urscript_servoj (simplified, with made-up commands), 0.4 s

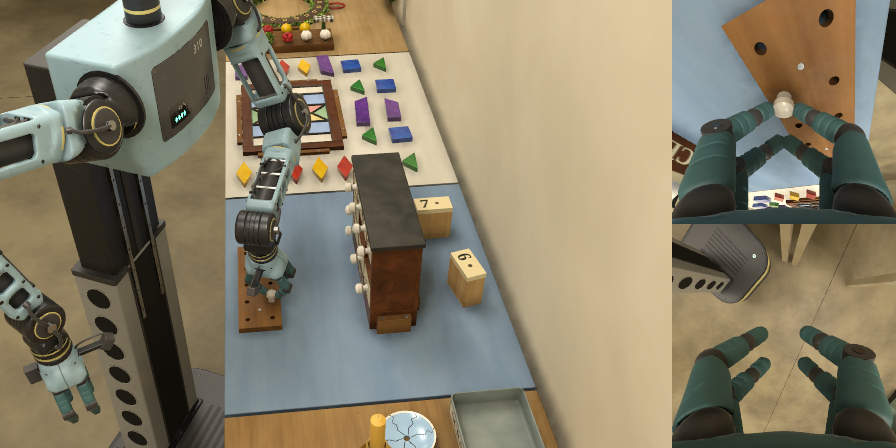R joints 20 117 -105 132 14 -13 114, 86 -422 138, 7 7 -99, 72 -70 0, 30, tips 18 -23 131, 19 23 131, -19 23 131, -19 -23 131. L joints 23 12 -84 92 22 -101 84, 237 35 45, -2 30 -95, -100 -6 0, 14, tips 18 15 130, 19 -16 131, -19 -6 127, -19 6 127. Torso joints 897. Base. Camera 775 -1052 1215, -26 72 -64, 94 34 0
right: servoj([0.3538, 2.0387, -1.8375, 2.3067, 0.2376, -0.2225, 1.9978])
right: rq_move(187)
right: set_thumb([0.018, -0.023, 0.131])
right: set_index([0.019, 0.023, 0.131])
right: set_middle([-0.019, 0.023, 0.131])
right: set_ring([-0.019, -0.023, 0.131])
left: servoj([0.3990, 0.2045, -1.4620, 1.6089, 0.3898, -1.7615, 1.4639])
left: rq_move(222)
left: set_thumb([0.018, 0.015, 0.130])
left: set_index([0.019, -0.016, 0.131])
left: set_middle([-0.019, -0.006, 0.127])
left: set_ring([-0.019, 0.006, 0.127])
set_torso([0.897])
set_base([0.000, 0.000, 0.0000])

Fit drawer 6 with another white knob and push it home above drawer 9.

left: servoj([0.4269, 0.2487, -1.4430, 1.7682, 0.4131, -1.8586, 1.4382])
left: rq_move(255)
left: set_thumb([0.018, 0.000, 0.124])
left: set_index([0.019, 0.009, 0.118])
left: set_middle([-0.019, 0.007, 0.120])
left: set_ring([-0.019, -0.006, 0.120])
set_base([0.000, 0.000, 0.0001])
